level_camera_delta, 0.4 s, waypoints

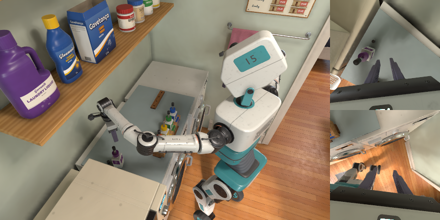R 415 882 1128, 0 100 0, 74 0 67, 60. L -305 956 736, 1 100 1, -40 0 92, 36. Base. Camera 1121, -1 71 71, 100 1 0

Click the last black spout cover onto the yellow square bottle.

R500500500 L453564428500460501500
